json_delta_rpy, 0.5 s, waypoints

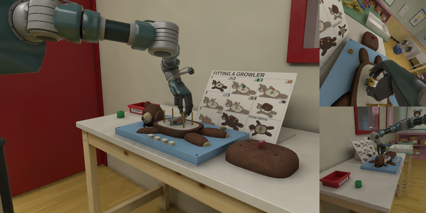R 528 -374 73, -1 -1 -100, -59 -80 1, 28, tips 15 25 124, 24 68 125, 6 67 125, -10 41 66, -21 40 60. Base. Camera -402 -799 308, 84 50 -20, 50 -86 -2

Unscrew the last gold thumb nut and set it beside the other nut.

{"arm": {"position": {"x": 0.0, "y": -0.1, "z": 0.0}, "grip": 0.20, "thumb": {"thumb_x": 0.1, "thumb_y": 3.8, "thumb_z": 0.1}, "index": {"index_x": 0.0, "index_y": -6.2, "index_z": 0.0}, "middle": {"middle_x": 0.0, "middle_y": -2.0, "middle_z": -0.7}, "ring": {"ring_x": 0.0, "ring_y": 0.1, "ring_z": -0.3}, "little": {"little_x": 0.2, "little_y": 0.0, "little_z": 0.0}}, "base": {"forward": 0.1, "left": 0.0, "turn_left": 0.0}}
